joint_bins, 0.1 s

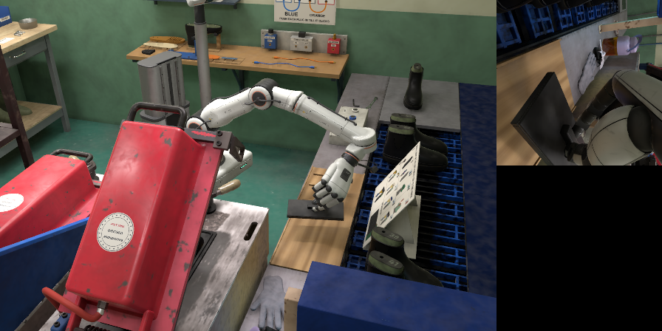R joints -9 51 60 -83 116 23, 667 -68 857, -62 -27 -74, 47 -88 -8, 2, tips 21 48 177, 23 80 179, 9 64 89, -14 61 80, -31 59 73. Torso joints 400. Base. Camera 1408 -1386 1947, -53 67 -52, 79 61 -3

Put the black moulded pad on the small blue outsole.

132 118 133 134 117 118 0 128 128 128 128 128 128 128 128 128 128 128 128 128 128 128 128 128 128 128
